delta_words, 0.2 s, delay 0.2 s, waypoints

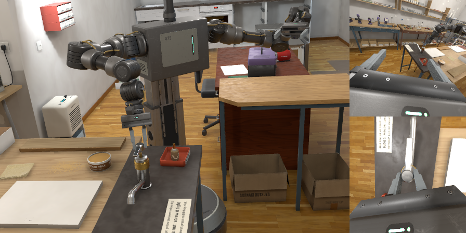R -182 625 1282, 6 92 -38, -99 0 -16, 31. L 491 350 1739, -55 17 -82, -83 4 56, 110. Base. Camera 800, -3 37 93, 100 8 0

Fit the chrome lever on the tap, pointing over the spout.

R down 8 near 1 tipnear 1 cw 1 close 30 L left 1 up 1 tipaway 0 B500500500
